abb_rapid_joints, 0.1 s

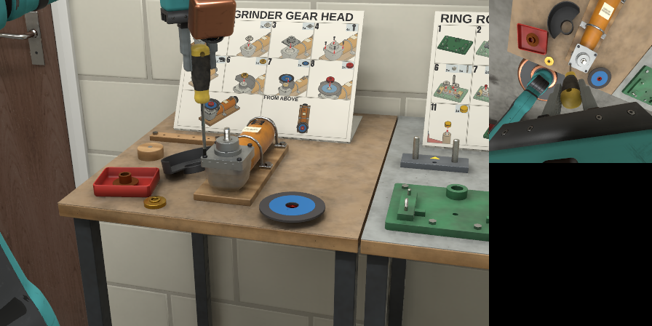R joints 37 -22 104 0 98 120, 348 -215 257, 0 0 -100, 39 -92 0, 31. Camera -780 -347 532, 92 5 -38, 4 -100 -3
MoveAbsJ [36.8,-21.8,103.6,-0.3,98.1,120.5], vmax, fine, tool0;
g_MoveTo 30.9;

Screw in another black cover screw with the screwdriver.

MoveAbsJ [36.9,-21.6,102.4,0.2,98.9,119.8], vmax, fine, tool0;
g_MoveTo 21.6;
